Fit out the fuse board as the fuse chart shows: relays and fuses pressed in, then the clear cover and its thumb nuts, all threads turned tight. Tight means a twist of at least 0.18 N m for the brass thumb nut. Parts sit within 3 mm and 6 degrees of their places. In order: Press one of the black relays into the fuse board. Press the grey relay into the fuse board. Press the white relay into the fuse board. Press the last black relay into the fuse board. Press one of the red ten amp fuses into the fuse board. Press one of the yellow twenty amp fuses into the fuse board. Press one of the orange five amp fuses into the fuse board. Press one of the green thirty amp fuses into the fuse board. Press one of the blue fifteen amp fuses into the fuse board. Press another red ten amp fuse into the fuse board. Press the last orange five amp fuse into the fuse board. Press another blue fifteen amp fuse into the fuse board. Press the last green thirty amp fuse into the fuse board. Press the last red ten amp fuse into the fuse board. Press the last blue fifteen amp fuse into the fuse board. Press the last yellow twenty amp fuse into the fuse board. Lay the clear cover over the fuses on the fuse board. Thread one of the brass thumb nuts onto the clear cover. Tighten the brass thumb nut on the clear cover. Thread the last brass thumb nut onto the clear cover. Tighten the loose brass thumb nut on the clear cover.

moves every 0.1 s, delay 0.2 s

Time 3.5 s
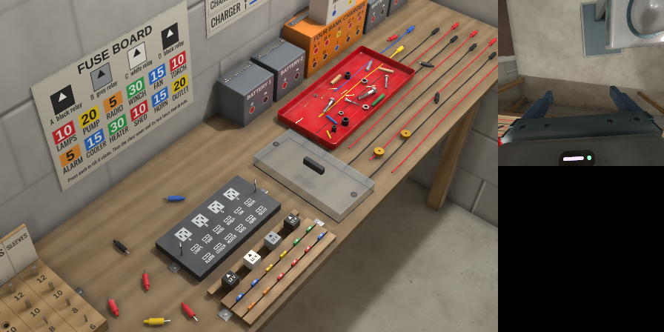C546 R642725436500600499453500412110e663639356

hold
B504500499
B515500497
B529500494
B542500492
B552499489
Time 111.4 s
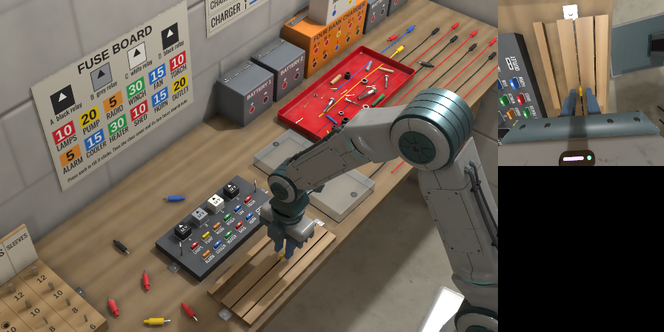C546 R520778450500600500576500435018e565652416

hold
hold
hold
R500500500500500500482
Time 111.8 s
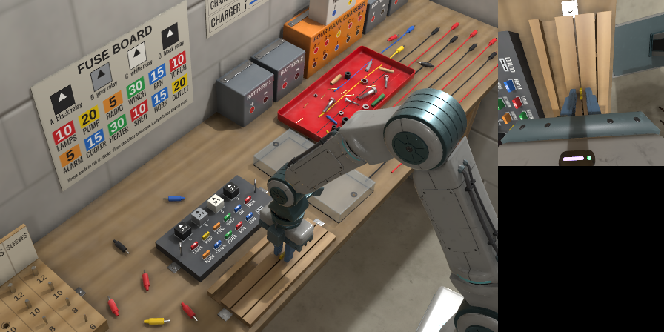C546 R520781450500600500576500435018e564653417

hold
hold
hold
R499495501
R498487504
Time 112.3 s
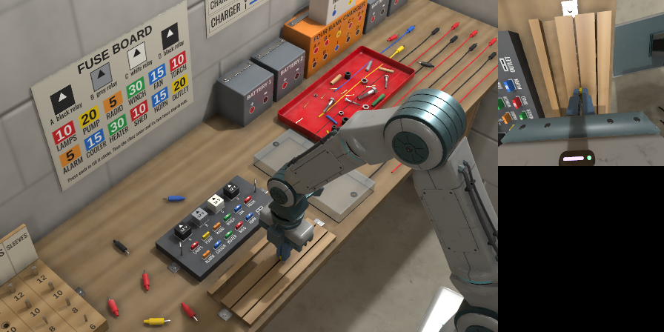C546 R520781450500600500576500435004e564653417

R495484514
R490487528
R486493539
R484497544
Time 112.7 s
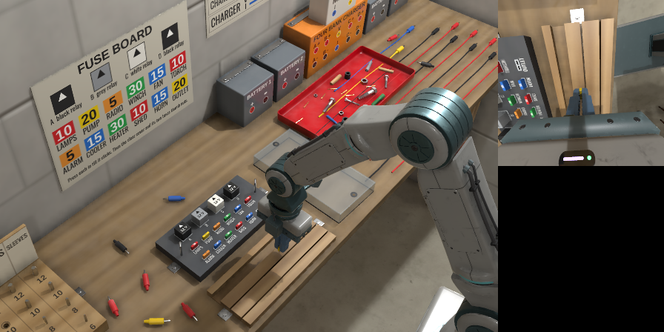C546 R518776454500600500576500435004e566652417

R484500544
R484501543
R486501537
R489501529
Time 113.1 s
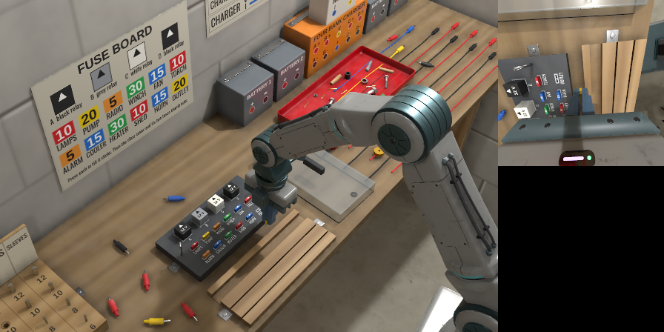C546 R511775472500600499576499435004e562658426

R493502518
R497504508
R500504501
hold
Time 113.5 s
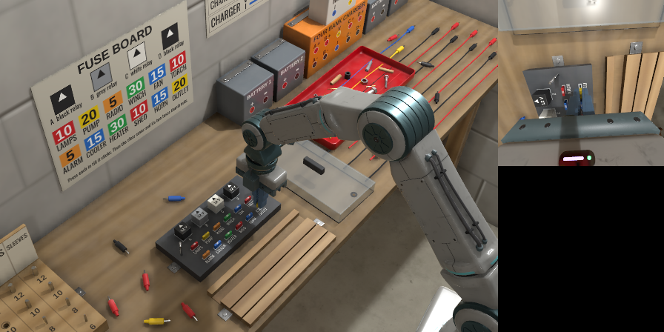C546 R507775483500600499576500435004e558665433

R500501500
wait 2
R500501500
R500503500
R500507500
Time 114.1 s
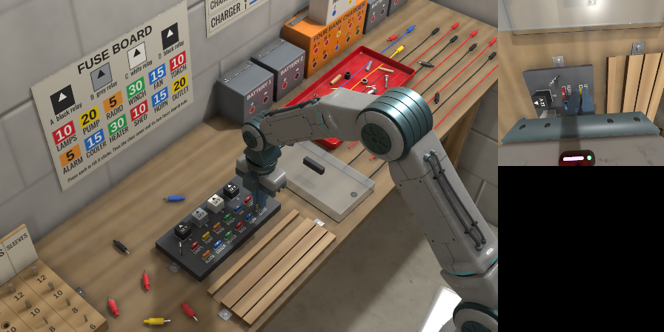C546 R507776483500600500576500435004e558666433

R500510500
R499512500
R499515500
R500514500
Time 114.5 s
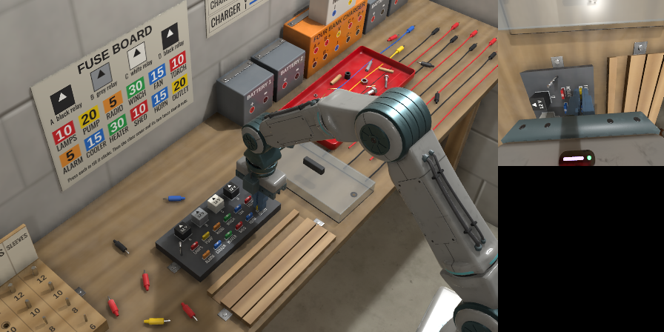C546 R507778483500600500576500435004e557666434

hold
hold
R500505500
R500500500
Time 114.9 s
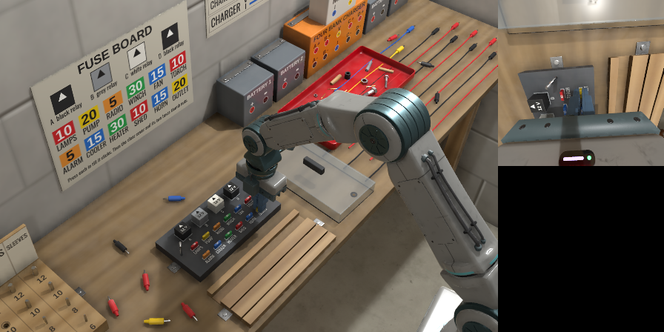C546 R507779483500600500576500435004e557667434

R500499500
hold
hold
R500499500500500500532
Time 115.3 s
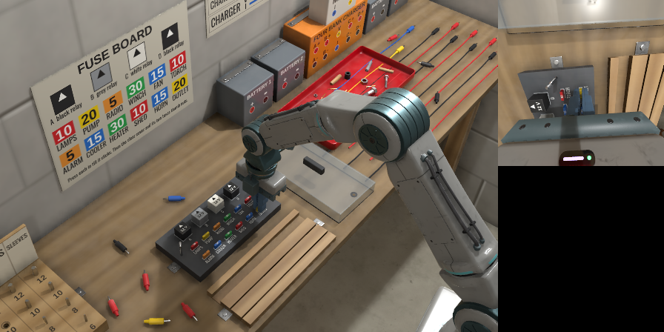C546 R507779483500600500576500435004e557667434

hold
hold
hold
R500494500
R501483501
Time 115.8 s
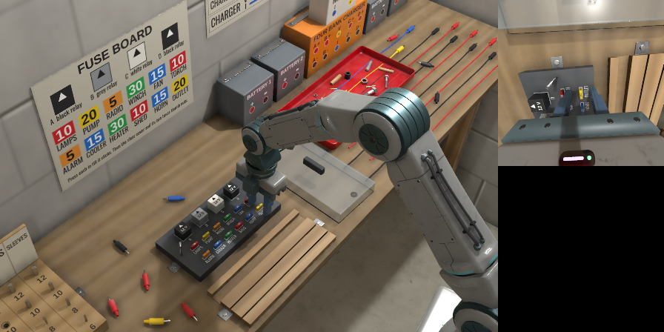C546 R507779483500600500576500435036e557667434

R507474506500510500500
R517469515500527500500
R526472524500539500500
R534481530500543500500
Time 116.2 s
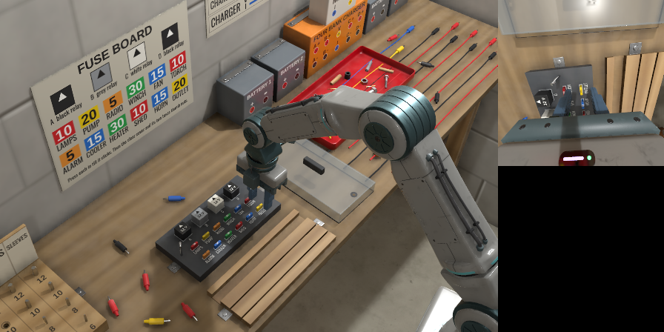C546 R508773484500600500572500431036e559664433

R538491533500543500500e505499504
R539497535500543500500e502503507
R539499534500543500500
R539500534500543500500
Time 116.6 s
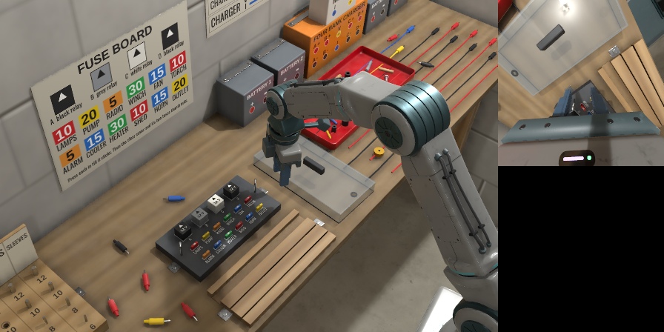C546 R521764496500600500520500402036e563661432

R534501530500543500500
R524504522500543500500
R514505512500534500500
R506505505500517500500
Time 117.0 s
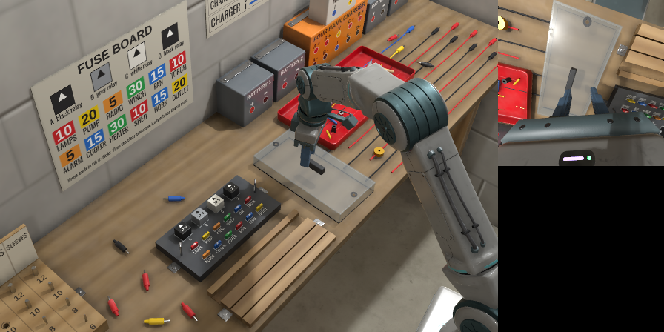C546 R537764510500600500458500409036e564664437

R501504501
hold
hold
hold
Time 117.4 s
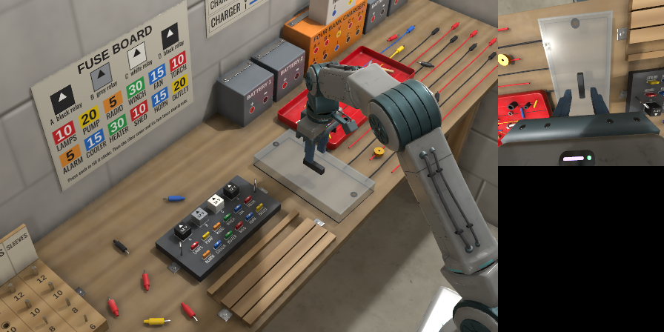C546 R540766514500600500432500427036e563666439

R500512499500500500497
R501523499500500500497
R501524499
R501516500
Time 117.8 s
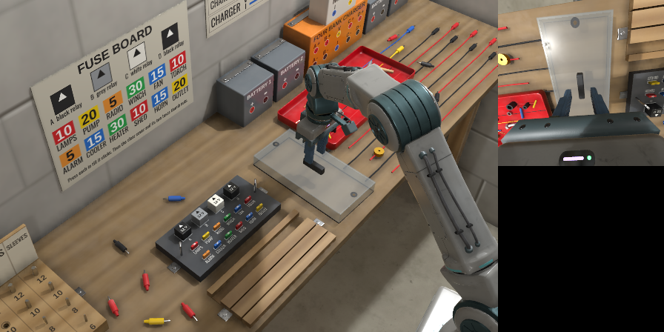C546 R540768513500600501432500427035e562667439

R500507500
hold
hold
hold
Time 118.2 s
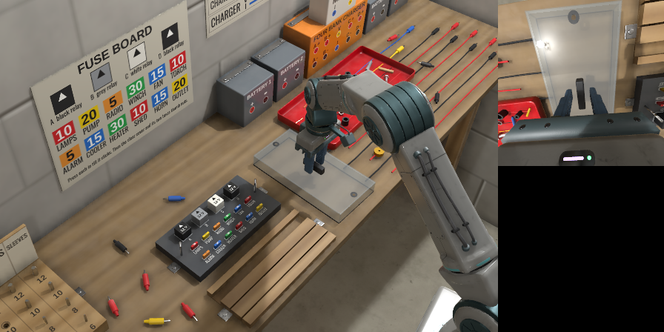C546 R540775513500600500432500427033e561669441

R500500500500500500467
hold
hold
hold
R500493500
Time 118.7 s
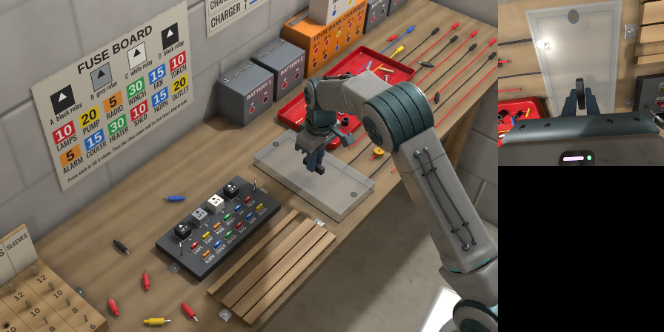C546 R540775513500600500432500427013e561669441

R500481500
R500468500
R500461500
R499460499500504500500
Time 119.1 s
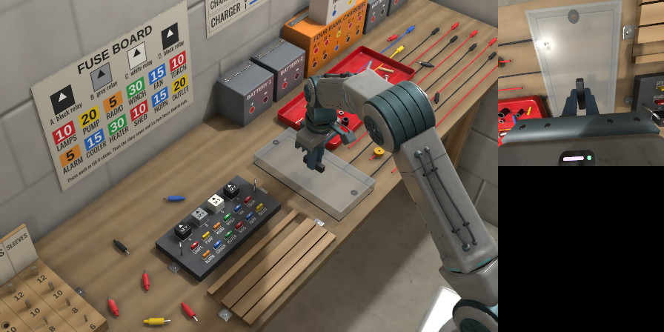C546 R540772513500600500432500427013e562668440

R497461498500511500500
R490469493500517500500e495493485
R480482486500519500500
R471493480500518500500
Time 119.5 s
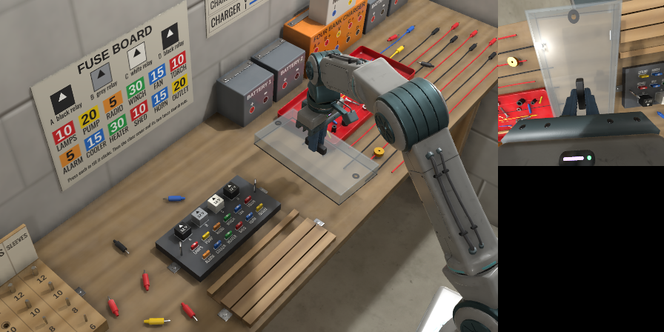C546 R540756513500600500427500432013e564663435

R469498478500518500500
R469499478499518500500
R469500479499518500500
R468500479500518500500
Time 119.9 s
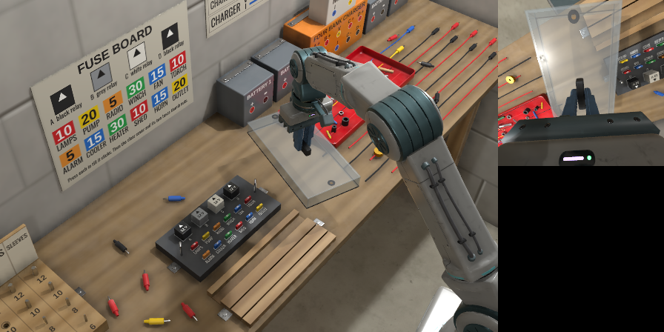C546 R529751505500600501411500455013e559661428

R468499478500518500500
R469499477500518500500
R469500478500519500500
R469500478500519500500
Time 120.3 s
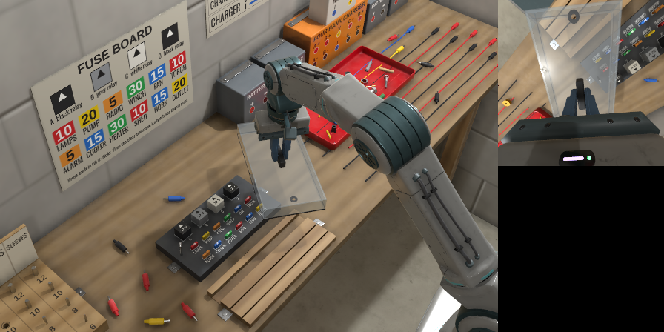C546 R516751496500600500402500481013e553662422

R468499478500518501500
R468499478500518501500
R469499478500518500500
R469500478500518500500e482510485
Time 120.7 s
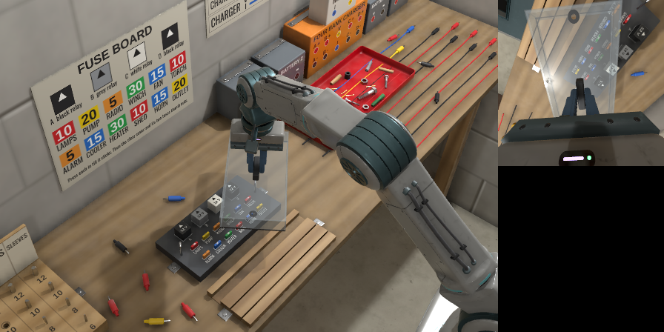C546 R504751488501600500400501505013e547664416

R469500478500518500500
R473506482500518500500
R481517487500519500500
R490526493499519501500
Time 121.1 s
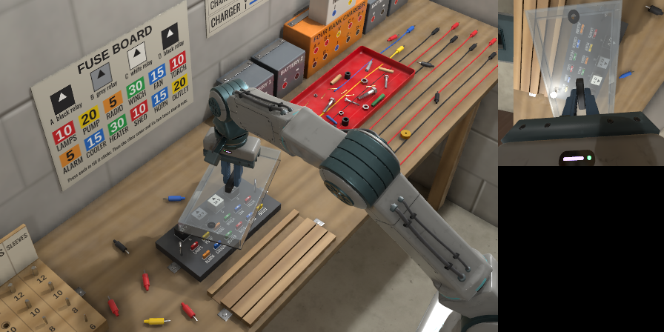C546 R489751477500600500406500535013e540668409

R496529497500518501500
R500523500500514500500
R500514500500507500500
R501506500
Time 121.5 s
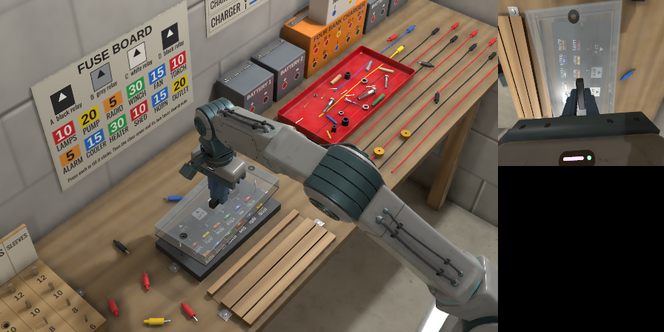C546 R484761473500600500420500560013e535674407

R501501500
hold
hold
hold
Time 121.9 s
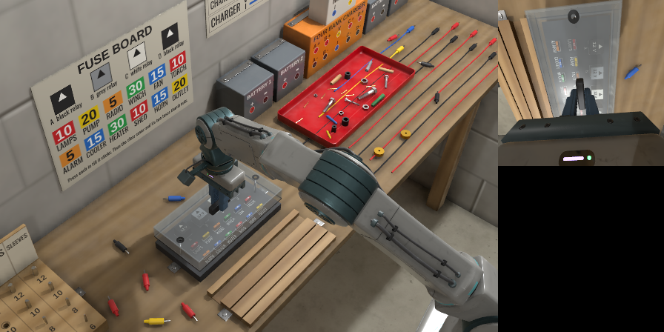C546 R484765473500600500424500565013e534675407

R500500500
R500502500
R500504500500501500500
R500505500
R500506500
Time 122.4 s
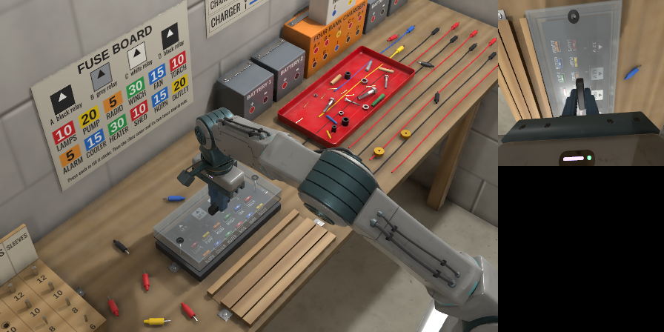C546 R484765473500600500424500565013e533676407

R500507500
R500507500
R500506500
hold
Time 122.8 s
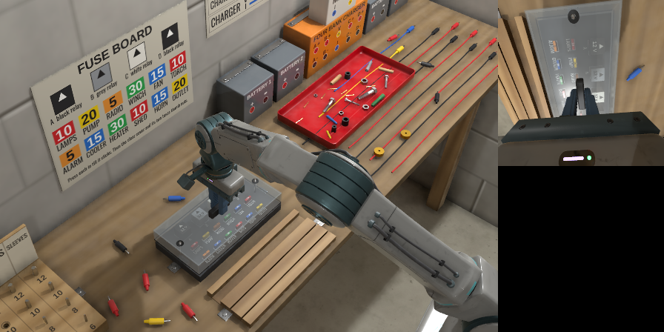C546 R484769473500600500424500565013e533677408

hold
R500501499
R500500499500499500500
R500501499
R500501500
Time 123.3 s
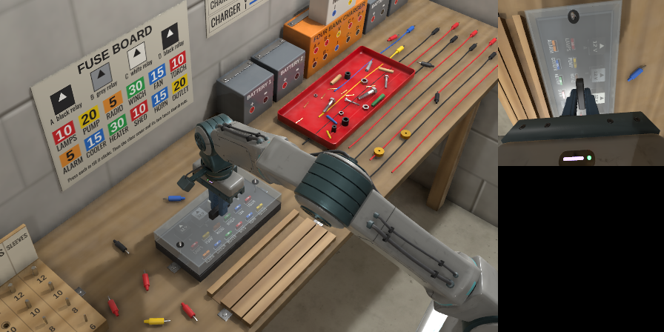C546 R484769473501600500424500565013e532677408

R500502500
hold
hold
R500502500499500501529
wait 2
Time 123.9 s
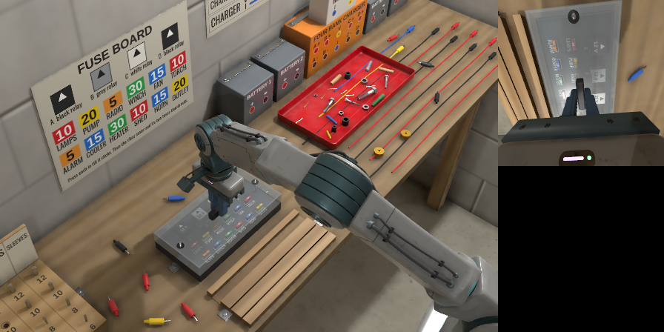C546 R484770473501600501424500565013e532677408

R500500500500500500500
R500493500
R500481500
R510476506500494500500
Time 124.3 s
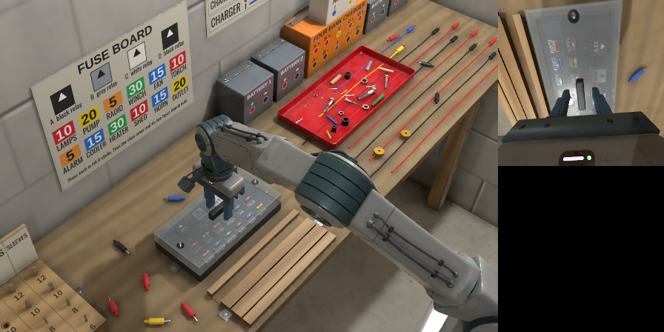C546 R484770473500600500424500565042e532677408

R526479516500483500500
R540488524500475500500
R547494528500472500500
R549498529500472500500e521486519
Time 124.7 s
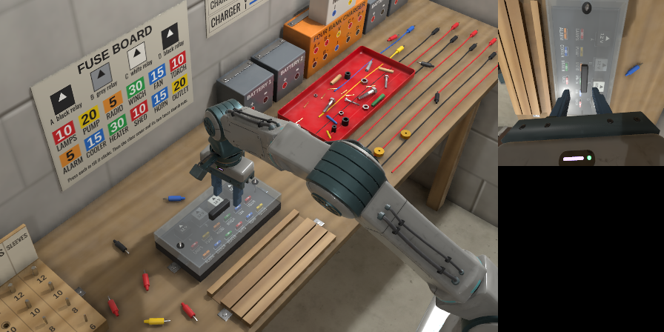C546 R491761477500600500414500552042e536672409

R549500529500472500500
R549500529500472500500
R549500529500472500500
R549500530501472499500
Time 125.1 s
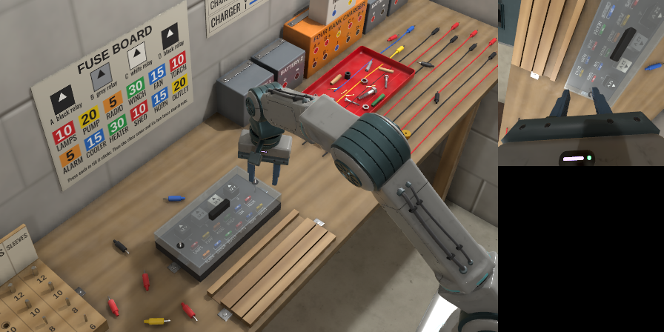C546 R511761490500600500401500513042e546666417

R549500529501473499500
R549499529500473500500
R550500530500472500500
R549501530500472500500
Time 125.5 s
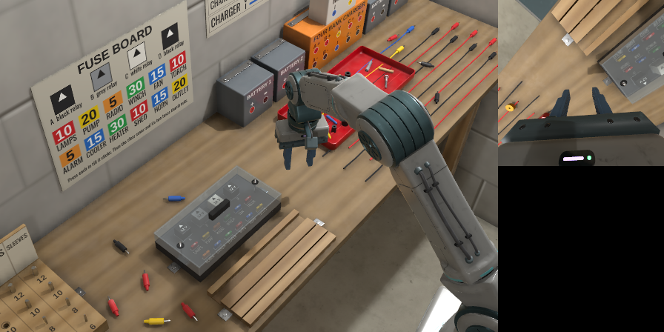C546 R532761502500600500404500472042e556662427

R549501529500472499500
R549501529500472499500
R549503529500472500500
R549506529501472500500
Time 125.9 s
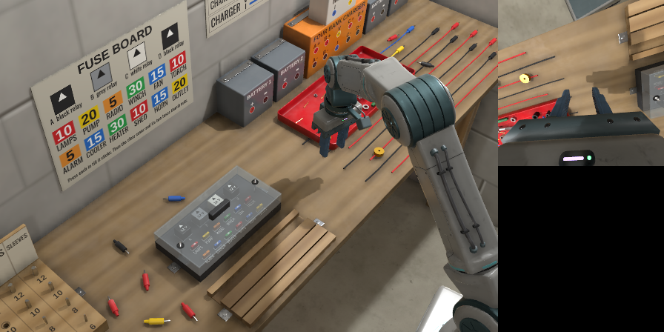C546 R553761515500600500423500436042e567662437

R549509528501472500500e523511524
R546514527500473500500
R543522526500473500500
R533527520501472500500
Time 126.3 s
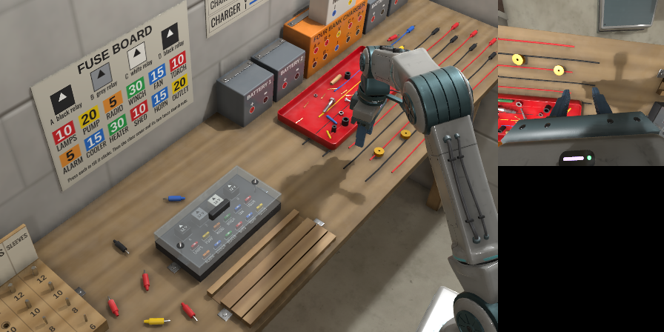C546 R573764528500600500455500411042e578665448

R519529511501472500500
R506523504501478500500
R501514501
R500505500
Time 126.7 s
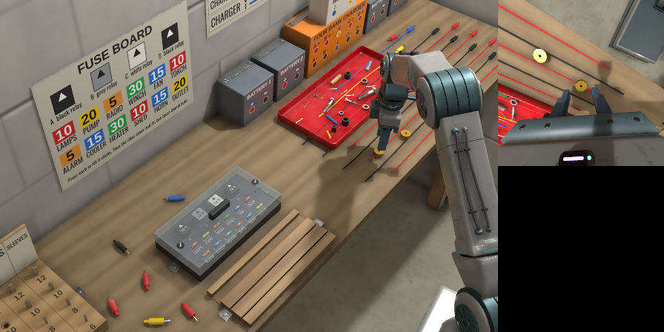C546 R585776535500600500494500400042e586672458

R499502499500500500500
hold
R500500500
hold
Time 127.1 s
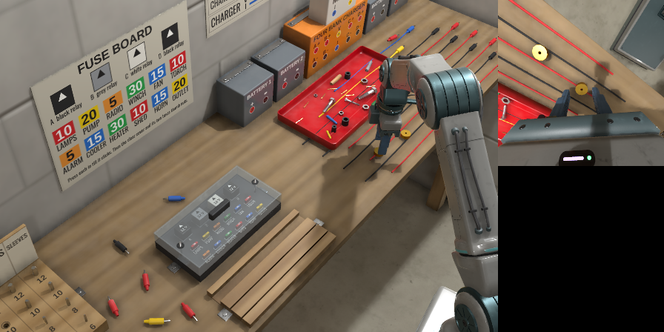C546 R585778535500600500499500400042e587674460

R500504500
R500512499
R500516499
R500513500
R500507500
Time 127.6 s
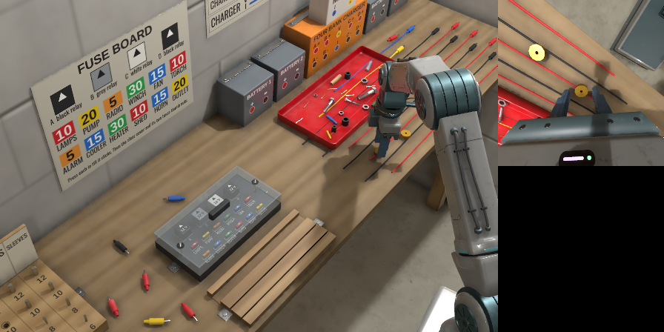C546 R585781535500600500499500400042e587675460

R500503500
hold
hold
hold
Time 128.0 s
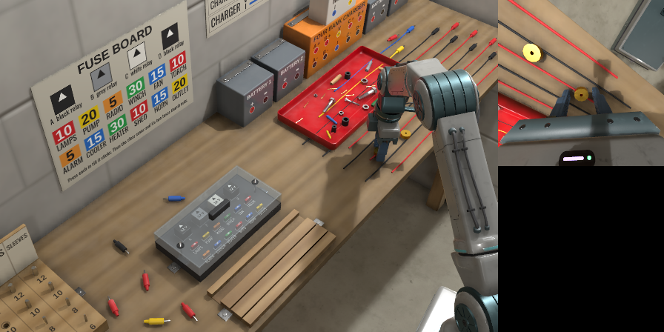C546 R585784535500600500499500400042e587677462

R500500500500500500460
R500500500500500500460
R500500500500500500475
hold
R500493499
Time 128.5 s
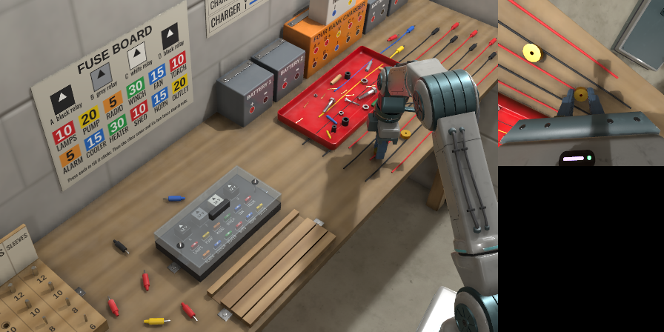C546 R585784535500600500499500400025e587677462

R499480499
R492468494500493500500
R481461487500481500500
R470463479500473499500
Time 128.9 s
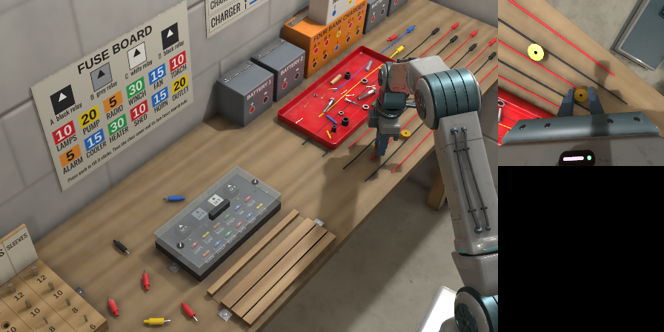C546 R584779535500600500500500400025e587675460

R461471473500470499500
R455481470500469500500
R453487469500470500500
R453491468500470500500
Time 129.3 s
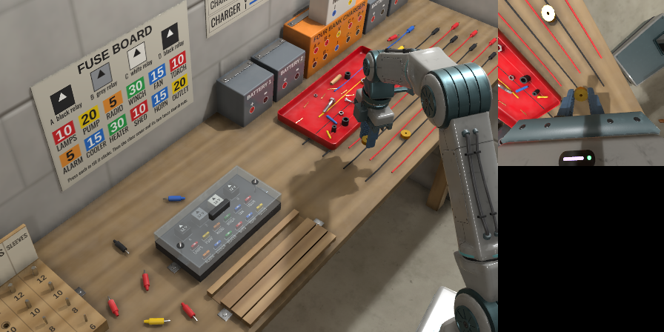C546 R571765525500600500538500408025e586665450

R453494467500470500500
R453497468499470500500e487493485
R452499468499470500500
R452499468500470500500
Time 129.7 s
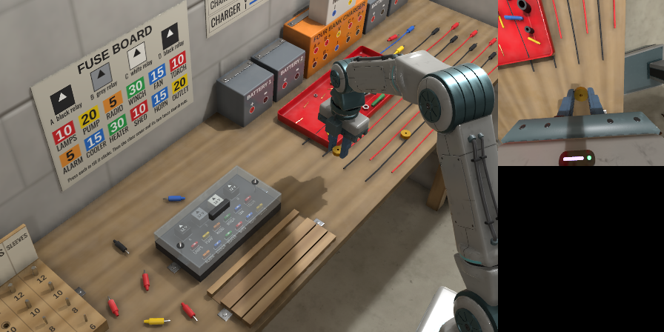C546 R553762513500600501571500430025e582659442

R453499467500470500500
R453500467500470501500
R452501468500470501500
R453500468500470500500
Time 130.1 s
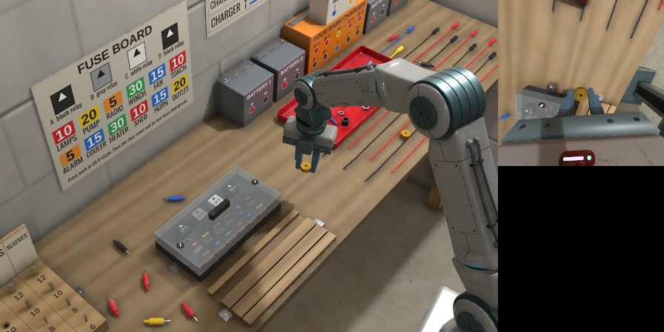C546 R531761497500600500596500473025e577657437

R453499467500470500500
R452499467500470500500
R452500468500470500500
R453501468500470500500
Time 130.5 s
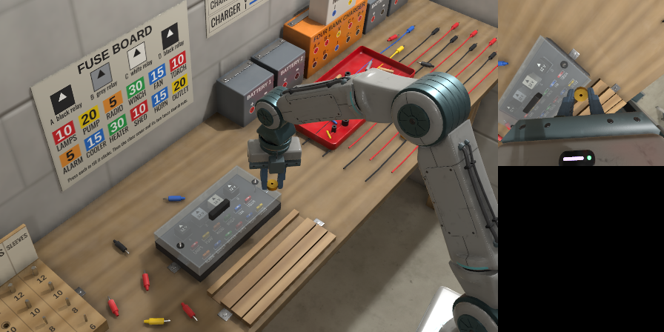C546 R511761483500600500599500517025e571658434

R453500468500470501500
R453500468500470501500
R453501468500470500500
R453502468500470500500e472517495
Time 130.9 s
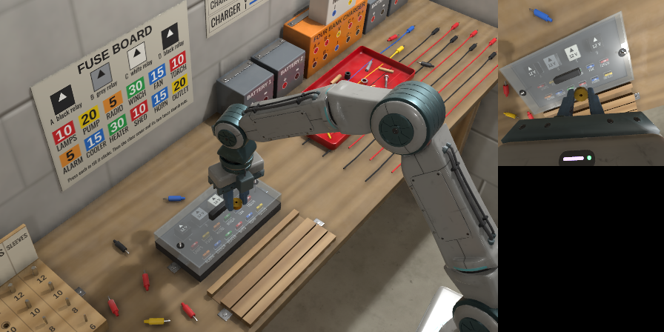C546 R491762469500600500581500558025e562662433

R453503468500470500500
R459504471500471501500
R469506478500472501500e484521509
R480506486500477500500e494523522
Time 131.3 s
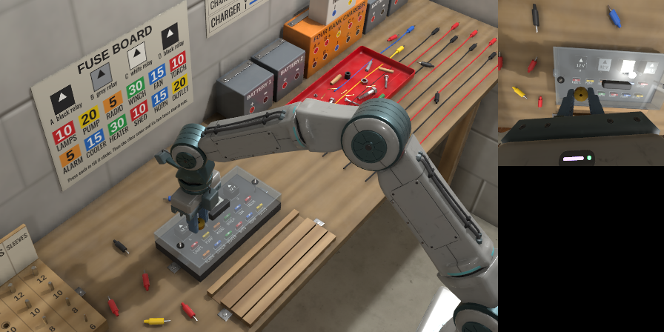C546 R471763455500600500548500588025e551670432

R490506495500487500500e499518521
R497505500e501510512
hold
hold
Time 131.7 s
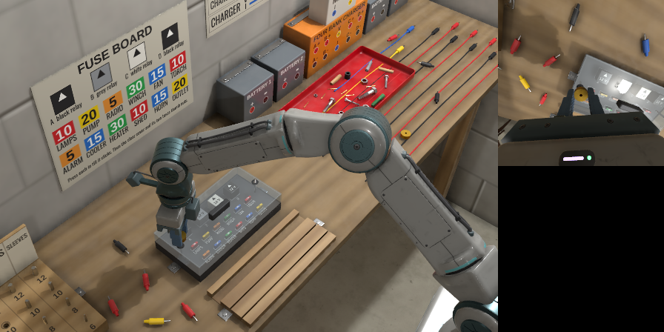C546 R464765450500600500522500598025e547678438

R500500500
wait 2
R500501500
R499503500
R499506500
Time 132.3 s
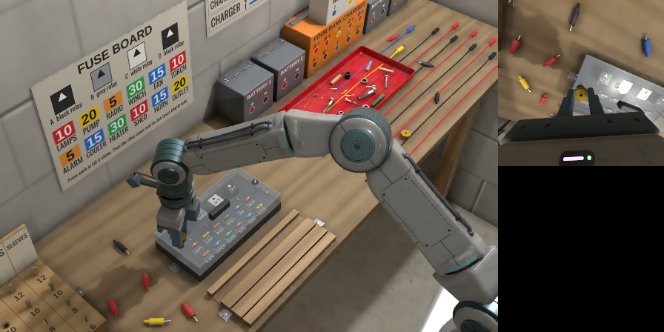C546 R464766450500600500522500597025e547679439

R500508500
R500507500
R500506500
hold
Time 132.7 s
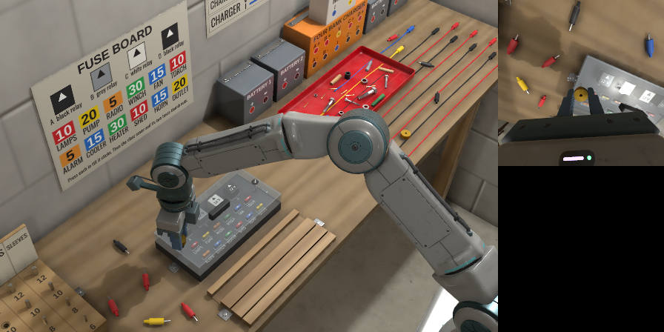C546 R464769449500600500522500597025e546680439

hold
R500502500500523500500
R500502500500546500500
R500502500500556500500
